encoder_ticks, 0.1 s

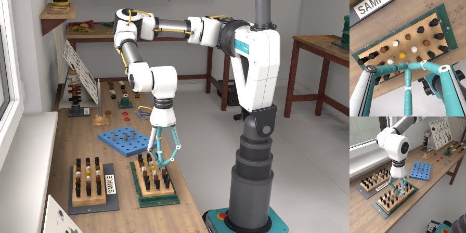R joints 105 9 -109 104 -87 71 64, 395 99 67, 1 0 -100, -87 -49 -1, 2, tips 0 -7 199, 8 4 197, -4 4 196. Torso joints 246. Base. Camera 690 1234 700, -26 -89 -37, -96 27 2
3245,2152,806,3229,1055,2855,2775,2,0,-7,199,8,4,197,-4,4,196,246,0,0,2048

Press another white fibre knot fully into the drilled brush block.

3256,2154,811,3232,1067,2861,2772,1,0,-7,199,6,3,198,-4,4,197,244,0,0,2048
